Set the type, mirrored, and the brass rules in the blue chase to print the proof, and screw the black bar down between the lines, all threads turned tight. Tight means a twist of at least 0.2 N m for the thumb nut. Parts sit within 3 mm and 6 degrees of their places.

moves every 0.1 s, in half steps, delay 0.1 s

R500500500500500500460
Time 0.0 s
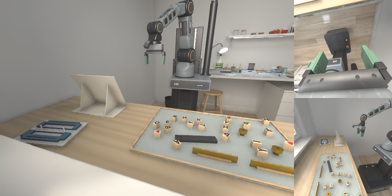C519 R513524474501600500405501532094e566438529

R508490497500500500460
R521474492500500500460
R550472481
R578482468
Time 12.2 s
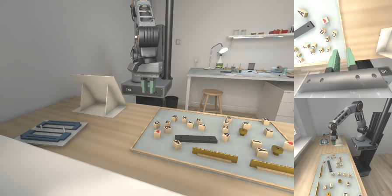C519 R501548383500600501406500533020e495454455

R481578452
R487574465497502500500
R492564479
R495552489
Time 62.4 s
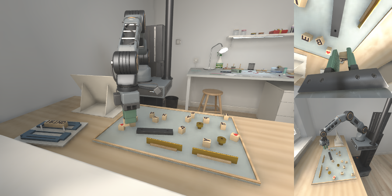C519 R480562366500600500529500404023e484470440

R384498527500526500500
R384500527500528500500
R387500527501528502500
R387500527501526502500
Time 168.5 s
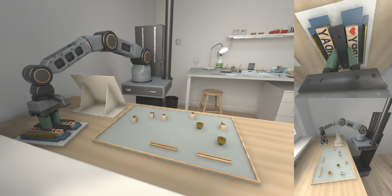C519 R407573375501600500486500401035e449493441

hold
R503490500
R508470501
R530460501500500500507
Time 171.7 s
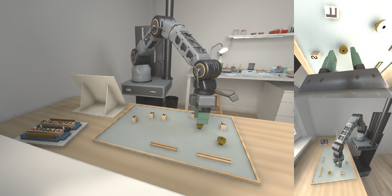C519 R554571378500600501490501401041e521477443

hold
hold
R499512498
R499526498
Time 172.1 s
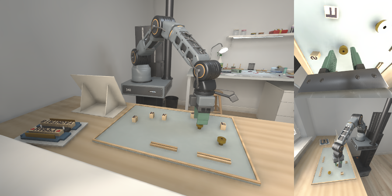C519 R553572378500600500490500401041e521478443

R500524500
R500514500
hold
R500502500500498500460
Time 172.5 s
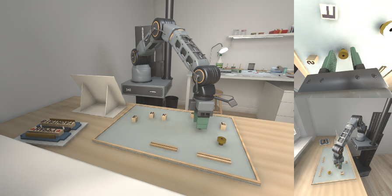C519 R553576378500600501490501401041e522480442

R500500500
hold
hold
hold
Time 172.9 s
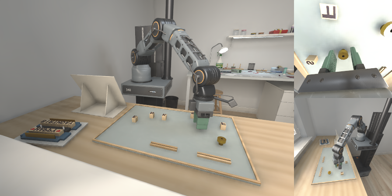C519 R553576378500600501491501400035e522480442

hold
hold
hold
R500496500
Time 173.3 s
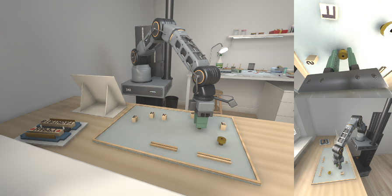C519 R553576378500600501490501400025e522480442

R500478500
R496454501
R474436501500498500500
R447432499500496500500
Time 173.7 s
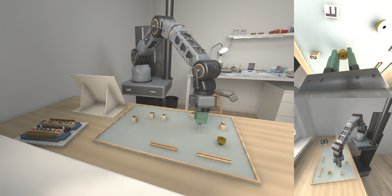C519 R552569378500600500491500400025e521477443

R414454498502492499500
R388482499500490500500
R378496499500488500500
R378498499501486502500
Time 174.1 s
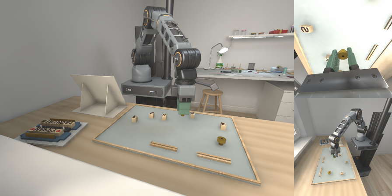C519 R532561378501600500497500400025e511467446

R376500498501486502500
R376500498500486500500
R376498498498486501500
R376500498500484503500
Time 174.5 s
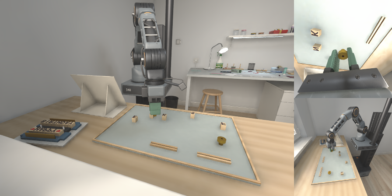C519 R501561378501600500509500400025e495462447

R376500498501482502500
R376500498500484500500
R376500498498484501500
R376500498500482503500
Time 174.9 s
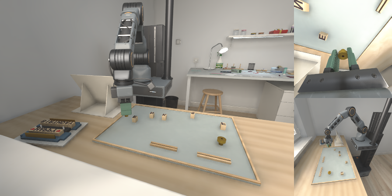C519 R474561378501600500522500403025e483462446

R374498497501482502500
R377500497500484500500
R376500498500484500500
R378500499500486500500
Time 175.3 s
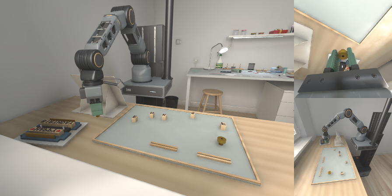C519 R450561377501600500534500406025e473466446

R376500496498486501500
R374500497500486503500
R378500499500486503500
R383500498500488500500
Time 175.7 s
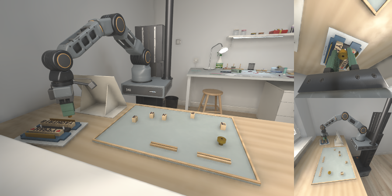C519 R422561377501600501544500410025e460474445

R393502498500490500500
R407506498498492501500
R427516498498494501500
R447526499
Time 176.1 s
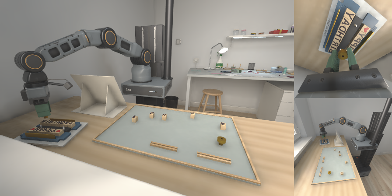C519 R398562377501600500551499414025e446493443

R470530499501498502500
R489526498
R499518498
R502510499
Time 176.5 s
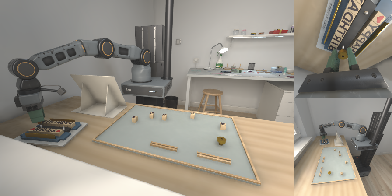C519 R394568377501600501552500414025e444501443

hold
hold
hold
R501504502498500501500
R501506502
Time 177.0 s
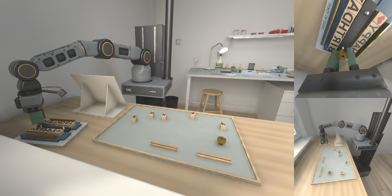C519 R394569377500600500552500414025e444500443

R500508500
R500510500
R500510500
R500508500
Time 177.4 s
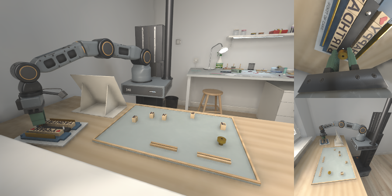C519 R394571377500600500552500414025e444501443

R500506500
hold
hold
R500502500500548500500
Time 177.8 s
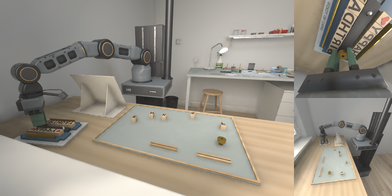C519 R394571377500600500552500414025e444501443

R500502500499594498500
R500502500499610498500
R500502500499612498500
R500502500497612500500
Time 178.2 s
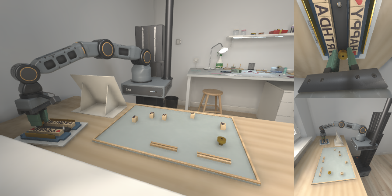C519 R394571377500600500488500401024e444502443

R500502500497612500500
R500502500499610498500
R500502500499610498500
R500502500500610500500
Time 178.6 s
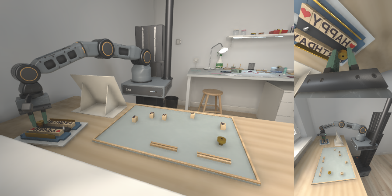C519 R394571377500600499412499453024e444501443

R500502500499610498500
R500502500499612498500
R500502500499612498500
R500502500499610498500
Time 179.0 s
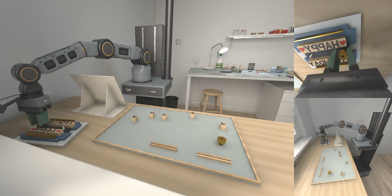C519 R394571377499600500406499534024e444501443

R500502500499610498500
R500502500499610498500
R500500500496612498500
R500500500496612498500
